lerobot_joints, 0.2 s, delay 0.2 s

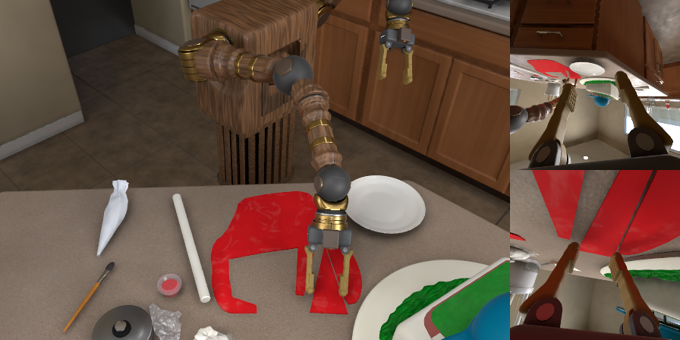R joints 106 -9 -51 57 39 -33 26, 682 -464 29, 40 -49 -78, 78 63 1, 50. L joints 159 40 29 128 -49 -15 17, 441 118 178, 45 -58 -68, 58 77 -27, 64. Torso joints 363. Camera 1001 -973 845, -54 53 -65, 71 71 -1
{"right_j1.pos": 105.8, "right_j2.pos": -8.5, "right_j3.pos": -50.5, "right_j4.pos": 56.6, "right_j5.pos": 38.7, "right_j6.pos": -32.7, "right_j7.pos": 26.1, "right_grip.pos": 50, "left_j1.pos": 159.2, "left_j2.pos": 40.1, "left_j3.pos": 28.8, "left_j4.pos": 128.1, "left_j5.pos": -48.8, "left_j6.pos": -15.0, "left_j7.pos": 17.2, "left_grip.pos": 64, "t1.pos": 362.9}

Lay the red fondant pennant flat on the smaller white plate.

{"right_j1.pos": 101.2, "right_j2.pos": -6.2, "right_j3.pos": -55.6, "right_j4.pos": 48.2, "right_j5.pos": 37.5, "right_j6.pos": -38.4, "right_j7.pos": 36.9, "right_grip.pos": 52, "left_j1.pos": 159.2, "left_j2.pos": 40.1, "left_j3.pos": 28.8, "left_j4.pos": 128.1, "left_j5.pos": -48.8, "left_j6.pos": -15.0, "left_j7.pos": 17.2, "left_grip.pos": 64, "t1.pos": 362.9}
